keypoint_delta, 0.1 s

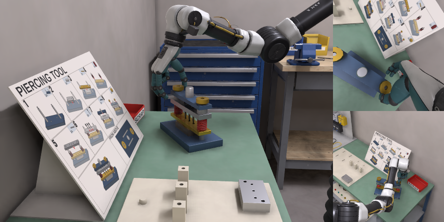R 18 270 1030, 32 94 13, -86 34 -38, 57, tips 16 9 124, 24 82 125, 6 82 125, -9 40 65, -22 39 59. Base. Camera 1263, -1 31 95, 100 2 0

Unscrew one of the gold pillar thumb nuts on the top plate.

R473499502495501500503499504t499503500i500500500m500500500r499500501l500500500 B500500500
